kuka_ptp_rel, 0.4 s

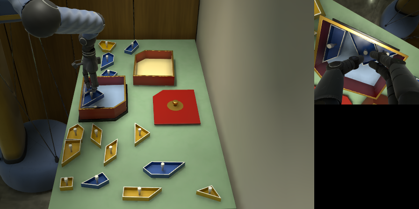R joints 81 75 -120 134 -62 -27 41, 393 -412 896, -1 1 -100, -21 98 1, 14, tips 0 -19 177, 15 18 178, -15 17 178. Torso joints 882. Base. Camera 349 -1903 1955, 19 76 -62, 97 -23 2

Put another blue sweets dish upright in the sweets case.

PTP_REL {A1 1.26, A2 -12.19, A3 1.12, A4 0.94, A5 -3.65, A6 0.76, A7 12.86}
GRIP(14.2)
SET_torso({t1 -0.9})
SET_base({forward 0.0, left -0.1, turn_left -0.02})
